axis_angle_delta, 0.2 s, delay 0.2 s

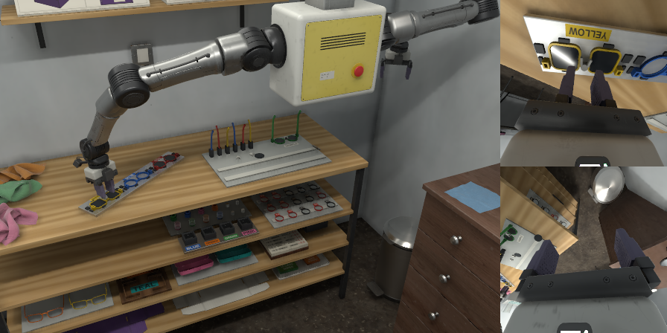R 241 -520 306, 0 0 -100, -57 -82 0, 94. L 240 704 56, -8 -4 -100, 49 -87 0, 29. Base. Camera -1198 810 959, 78 -36 -51, -42 -91 0

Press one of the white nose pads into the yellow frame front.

right position: 0.0 0.0 0.0
left position: 1.1 0.4 -0.9; rotation: -0.25 0.77 0.59 10.5
base: 0.0 0.0 0.0
